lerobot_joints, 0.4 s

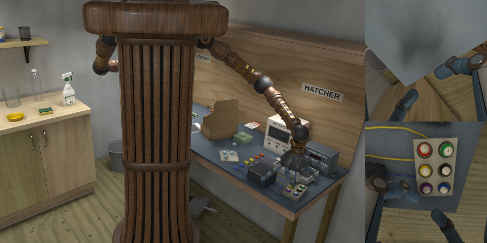R joints 83 55 100 83 -55 -77 9, -309 -689 919, 0 0 -100, -100 4 0, 32, tips 0 -26 163, 145 0 159, 0 26 162, -145 0 159. L joints 27 53 -78 78 51 -92 94, 729 88 1019, 0 -1 -100, -67 -74 1, 46, tips 0 32 163, 144 0 159, 0 -33 163, -146 0 157. Torso joints 601. Base. Camera -1605 -21 1858, 91 -7 -42, -6 -100 3
{"right_j1.pos": 83.5, "right_j2.pos": 55.0, "right_j3.pos": 100.4, "right_j4.pos": 82.6, "right_j5.pos": -55.4, "right_j6.pos": -77.2, "right_j7.pos": 8.7, "right_grip.pos": 16, "right_thumb_x.pos": 0.0, "right_thumb_y.pos": -26.0, "right_thumb_z.pos": 163.0, "right_index_x.pos": 144.6, "right_index_y.pos": -0.2, "right_index_z.pos": 158.9, "right_middle_x.pos": 0.3, "right_middle_y.pos": 25.6, "right_middle_z.pos": 162.5, "right_ring_x.pos": -144.6, "right_ring_y.pos": -0.1, "right_ring_z.pos": 158.9, "left_j1.pos": 27.2, "left_j2.pos": 52.5, "left_j3.pos": -78.1, "left_j4.pos": 78.5, "left_j5.pos": 51.3, "left_j6.pos": -91.9, "left_j7.pos": 94.4, "left_grip.pos": 23, "left_thumb_x.pos": 0.0, "left_thumb_y.pos": 32.5, "left_thumb_z.pos": 163.0, "left_index_x.pos": 143.9, "left_index_y.pos": 0.0, "left_index_z.pos": 159.5, "left_middle_x.pos": 0.4, "left_middle_y.pos": -32.9, "left_middle_z.pos": 162.9, "left_ring_x.pos": -146.3, "left_ring_y.pos": -0.1, "left_ring_z.pos": 157.2, "t1.pos": 601.3, "forward.pos": 0.0, "left.pos": 0.0, "turn_left.pos": 0.0}

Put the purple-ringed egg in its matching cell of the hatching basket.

{"right_j1.pos": 83.6, "right_j2.pos": 54.7, "right_j3.pos": 100.4, "right_j4.pos": 82.1, "right_j5.pos": -55.2, "right_j6.pos": -76.9, "right_j7.pos": 8.9, "right_grip.pos": 16, "right_thumb_x.pos": 0.0, "right_thumb_y.pos": -25.8, "right_thumb_z.pos": 163.1, "right_index_x.pos": 146.6, "right_index_y.pos": -0.2, "right_index_z.pos": 157.1, "right_middle_x.pos": 0.3, "right_middle_y.pos": 25.8, "right_middle_z.pos": 162.6, "right_ring_x.pos": -146.5, "right_ring_y.pos": -0.1, "right_ring_z.pos": 157.2, "left_j1.pos": 27.2, "left_j2.pos": 52.5, "left_j3.pos": -78.1, "left_j4.pos": 78.5, "left_j5.pos": 51.3, "left_j6.pos": -91.9, "left_j7.pos": 94.4, "left_grip.pos": 23, "left_thumb_x.pos": 0.0, "left_thumb_y.pos": 32.5, "left_thumb_z.pos": 163.0, "left_index_x.pos": 147.4, "left_index_y.pos": 0.0, "left_index_z.pos": 156.1, "left_middle_x.pos": 0.4, "left_middle_y.pos": -33.0, "left_middle_z.pos": 162.8, "left_ring_x.pos": -146.1, "left_ring_y.pos": -0.1, "left_ring_z.pos": 158.0, "t1.pos": 601.3, "forward.pos": 0.0, "left.pos": 0.0, "turn_left.pos": 0.0}
